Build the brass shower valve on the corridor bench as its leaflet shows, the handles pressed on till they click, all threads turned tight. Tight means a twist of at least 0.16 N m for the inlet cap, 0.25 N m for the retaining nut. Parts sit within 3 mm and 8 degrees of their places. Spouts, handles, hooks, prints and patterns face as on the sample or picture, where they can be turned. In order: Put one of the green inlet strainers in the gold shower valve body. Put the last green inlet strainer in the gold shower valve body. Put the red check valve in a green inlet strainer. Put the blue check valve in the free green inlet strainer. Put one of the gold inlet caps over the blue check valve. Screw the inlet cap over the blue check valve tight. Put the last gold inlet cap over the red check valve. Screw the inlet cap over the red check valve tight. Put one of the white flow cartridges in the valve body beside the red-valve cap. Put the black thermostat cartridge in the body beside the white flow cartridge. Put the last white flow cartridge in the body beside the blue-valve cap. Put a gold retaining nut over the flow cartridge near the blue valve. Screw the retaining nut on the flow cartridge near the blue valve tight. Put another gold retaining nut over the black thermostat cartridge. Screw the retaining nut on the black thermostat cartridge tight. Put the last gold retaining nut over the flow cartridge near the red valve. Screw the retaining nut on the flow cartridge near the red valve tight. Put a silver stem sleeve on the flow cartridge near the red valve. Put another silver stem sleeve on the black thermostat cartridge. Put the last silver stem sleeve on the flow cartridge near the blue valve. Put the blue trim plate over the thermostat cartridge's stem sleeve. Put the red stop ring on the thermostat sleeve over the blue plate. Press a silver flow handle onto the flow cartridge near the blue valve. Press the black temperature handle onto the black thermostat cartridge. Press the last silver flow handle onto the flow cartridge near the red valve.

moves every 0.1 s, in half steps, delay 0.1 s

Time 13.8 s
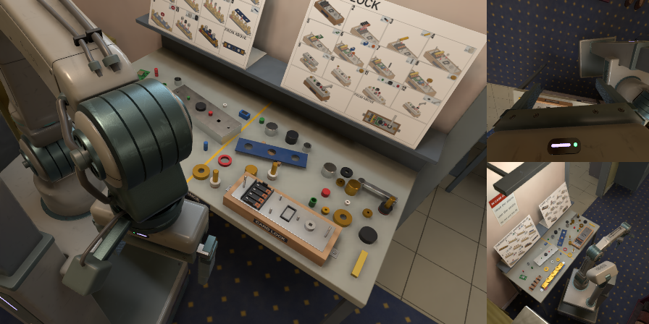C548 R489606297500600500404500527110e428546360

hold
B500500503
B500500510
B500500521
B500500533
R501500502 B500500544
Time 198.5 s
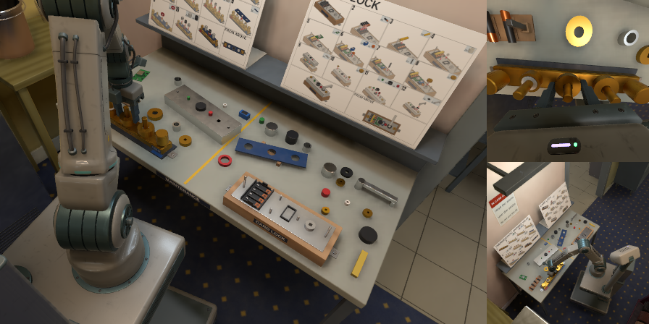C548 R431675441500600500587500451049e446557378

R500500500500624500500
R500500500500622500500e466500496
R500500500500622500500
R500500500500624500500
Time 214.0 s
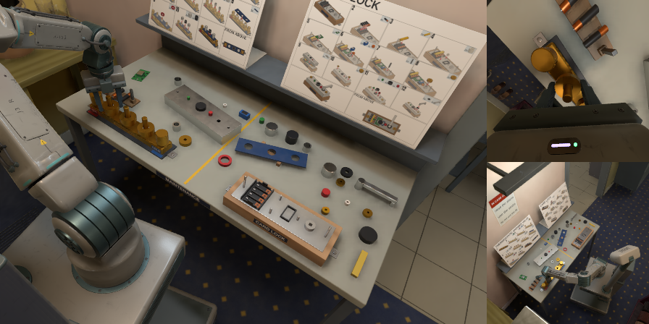C548 R416676451500600500593500536049e387582376

R500504500500612500510
R500502500500572500500
R500502500500528500500
hold
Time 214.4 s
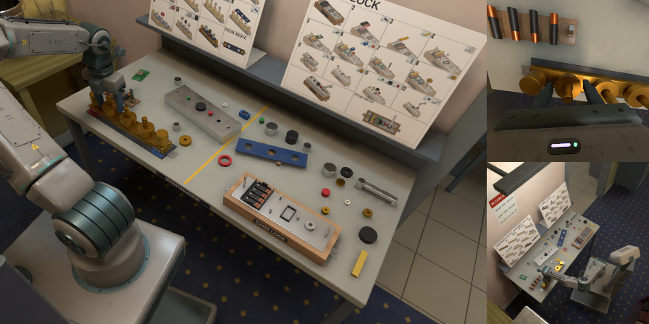C548 R416676451500600500594500465059e381588376

R499500498500492500500
R500500500500454500500e507490501
R500500500500410500500
R500500500500386500500
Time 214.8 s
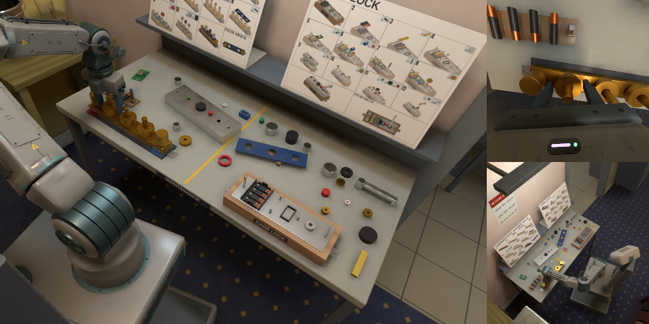C548 R416676451500600500597500475059e382588375

R500498500500382500500
R502498499500382500500e539464504
R500498500500382500500
R500500500500382500500
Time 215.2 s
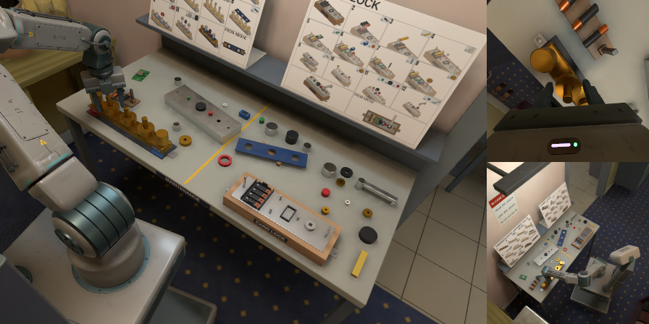C548 R416676451500600500585500553059e389580376

R500498500500382500500
R502498499500382500500e540472506
R502498499500382500500
R502500499499382498500
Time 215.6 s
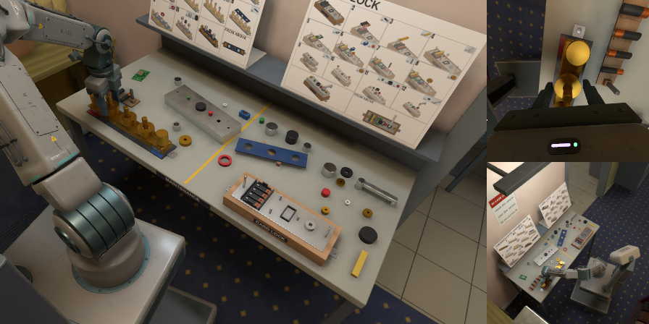C548 R416676451499600500516500599059e398573377

R501500502500382500500
R500500500500382500500
R500500500500382500500e536484508
R500498500500382500500
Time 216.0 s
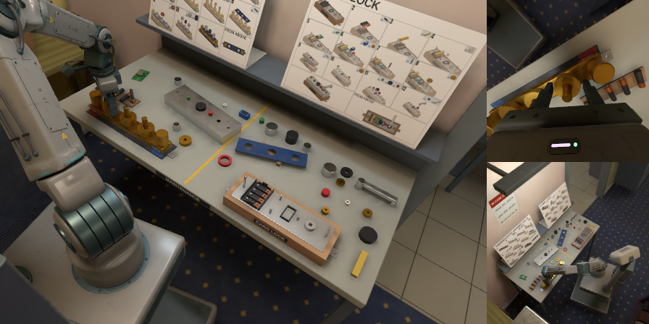C548 R416676451500600500437500578059e407568379

R500500500500382500500
R502498499500382500500
R502500499500382500500
R500500500500382500500e532492508
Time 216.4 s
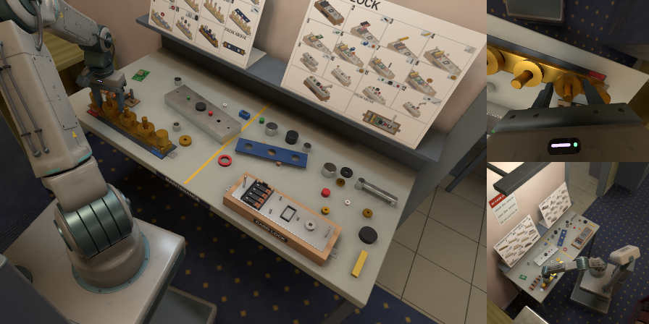C548 R416676451500600499400500505059e415565380

R500500500500382500500
R500498500500382500500
R500498500500382500500
R500500500500382500500
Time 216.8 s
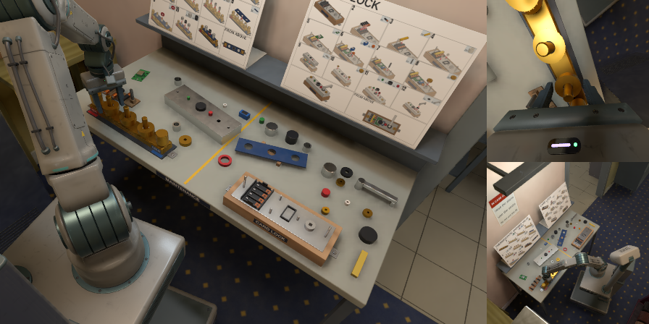C548 R416676451500600500430500429059e422564382

R500500500500382500500e529496507
R502500499500382500500
R499500498500382500500
R500500500500382500500
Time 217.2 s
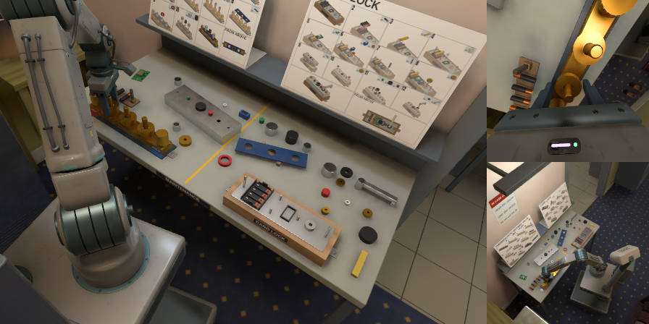C548 R416676451500600500506500400059e429563383

R500500500500382500500
R500500500500382500500e527498508
R500498500500382500500
R502500499500382500500
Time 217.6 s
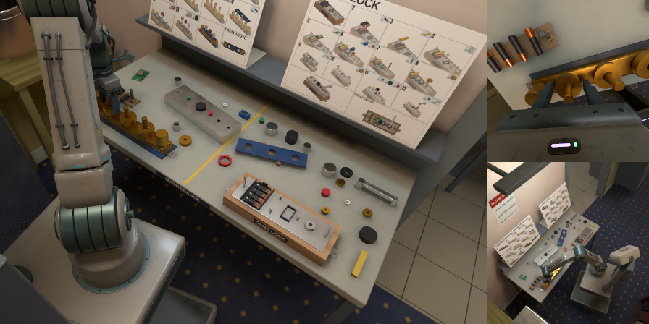C548 R415676451500600500579500438059e435562385

R502500499500388500460
R500500500500428500460
R500500500500472500460
R500500500500496500490
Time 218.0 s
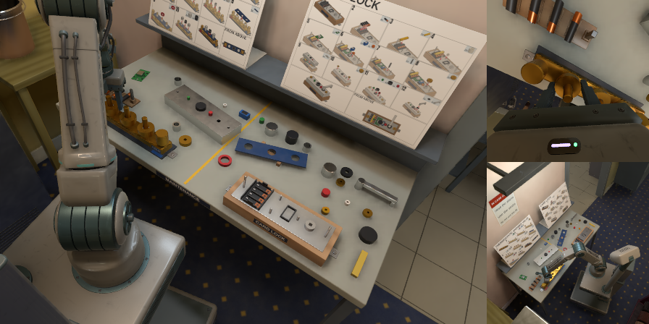C548 R415676451500600500600500506049e441562387

R500500500500500500490
R500500500500500500490
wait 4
R500500500500548500500e481500494
R500500500500596500500
R500500500500620500500
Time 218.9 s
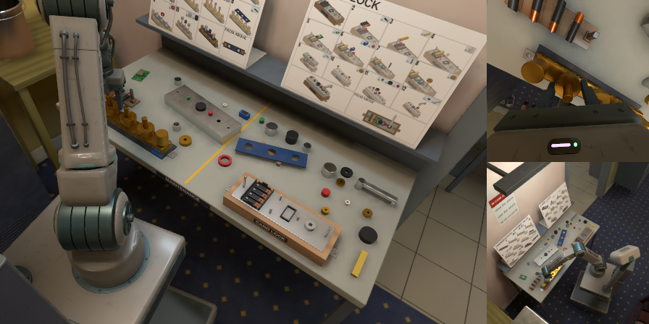C548 R415676451500600500600500497049e440562386

R500500500500622500500
R500500500500624500500e463500491
R500500500500624500500
R500500500500622500500
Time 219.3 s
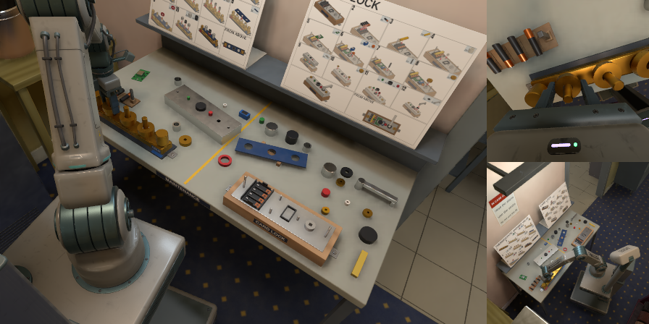C548 R416676451500600500562499422049e433562385

R500500500500622500500
R498500501500622500500
R498500501500622500500e461506492
R498500501500622500500
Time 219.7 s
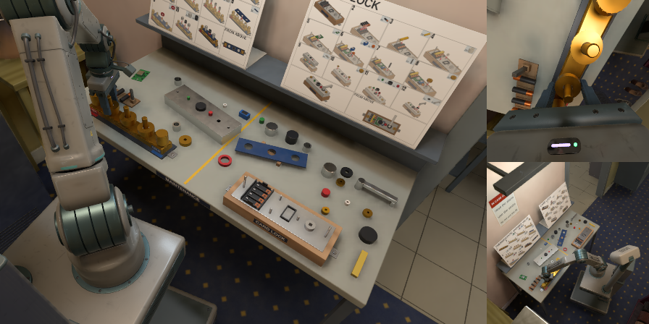C548 R416676451500600499480499402049e427563383

R498500501500624500500
R498500501500624500500
R498500501500622500500
R498500501500622500500e458512491
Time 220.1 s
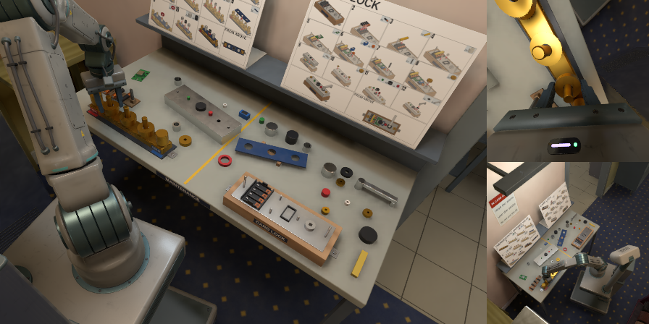C548 R416676451500600499412499452049e420564381

R500500500500622500500
R500500500500624500500
R500500500500624500500
R501500502500624500500e455520493
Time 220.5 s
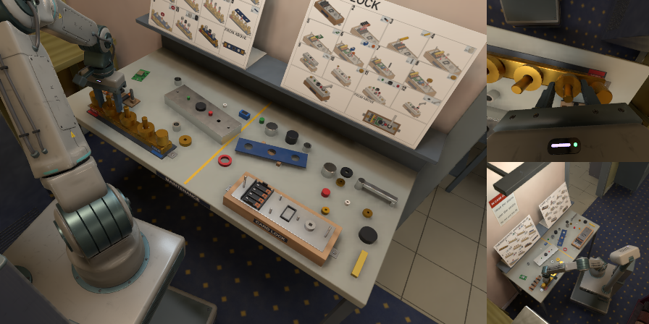C548 R416676451500600499407500536049e412566379

R501500502500622500500
R501500502500622500500
R503500501500622500500
R503500501499624498500e450530493
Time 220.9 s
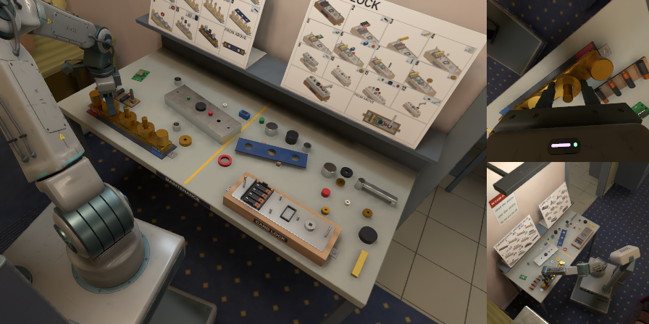C548 R416676451499600500468500595049e403570378

R503500501499624498500
R503500501499622498500
R502500499500622500500e454536496
R502500499500624500500
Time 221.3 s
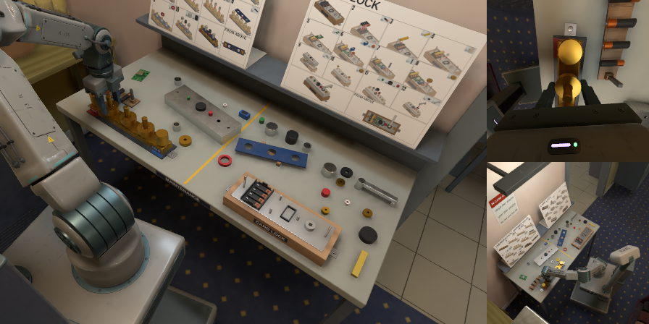C548 R416676451500600500552500585049e394576377

R502500499499624498500
R502500499499622498500
R502500499500614500510e462542498
R502500499500574500509
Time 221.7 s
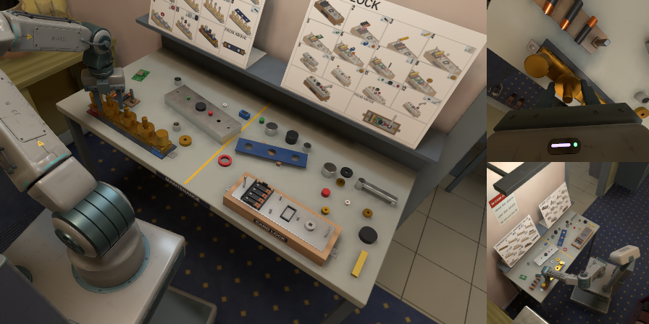C548 R416676451500600500599500515049e385584376

R500502500499522498500
R500500500499456498500
R500500500500408500500
R502500499500382500500
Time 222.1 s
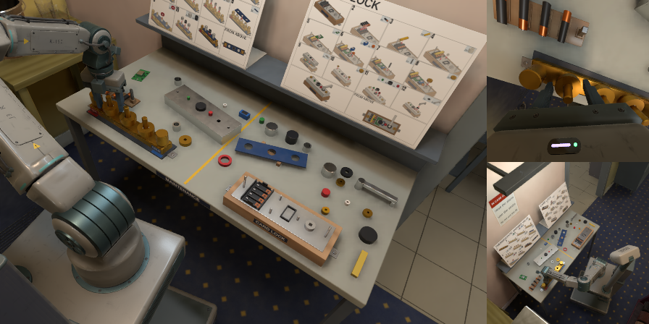C548 R416676451501600499600499494058e383587376

R502500499500376500500e538462502
R499500498500376500500
R499498498500378500500
R500498500500378500500
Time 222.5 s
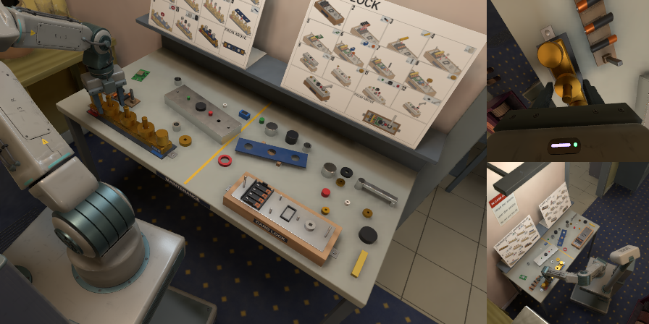C548 R416676451500600500570500572058e391579376

R500498500500378500500e542470506
R501500502500378500500
R500500500498378501500
R500498500498376501500
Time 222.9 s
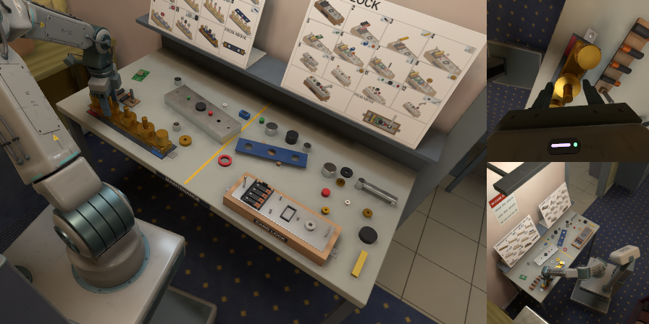C548 R416676451500600500491500600058e400572377

R502498499500378500500e541480507
R502498499500378500500
R500500500500378500500
R501500502500378500500
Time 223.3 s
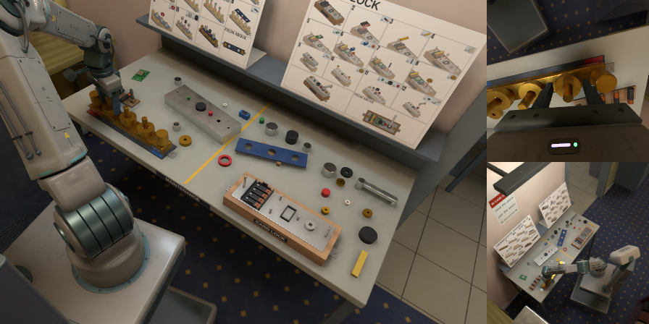C548 R416676451500600499418500557058e409567379

R502500499500378500500e536488508
R500498500500378500500
R500500500500378500500
R500498500500378500500
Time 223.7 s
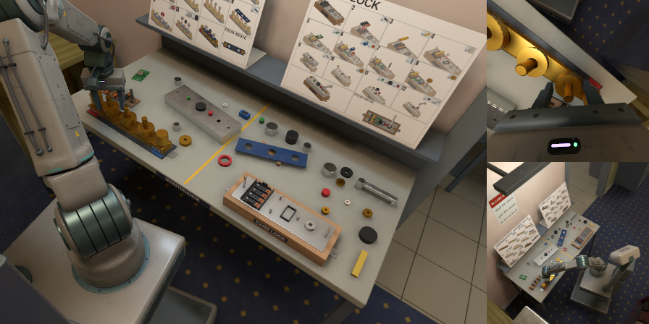C548 R416676451500600500404500473058e417564381

R500498500500376500500e533494507
R500500500500376500500
R500500500500378500500
R502498499500378500500
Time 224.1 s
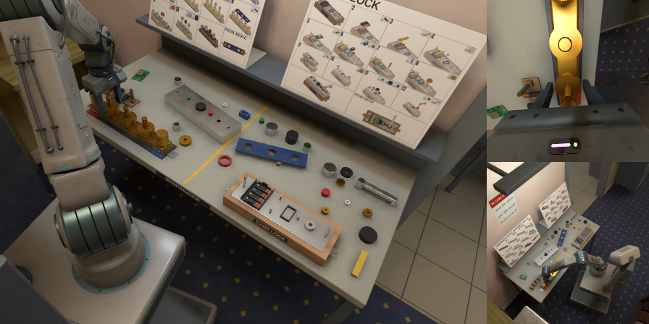C548 R415676451500600500459500409058e425563382

R502498499500378500500
R500500500500378500500e527498508
R500500500500378500500
R499500498500378500500
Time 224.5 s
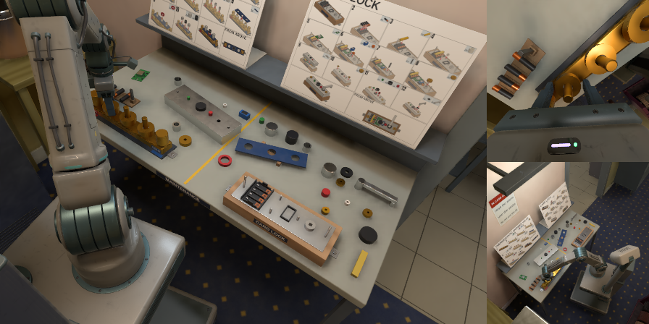C548 R416676451500600500543500410058e432562384

R500500500500378500500
R501500502500378500500
R500500500500386500460e527502508
R500500500500426500460
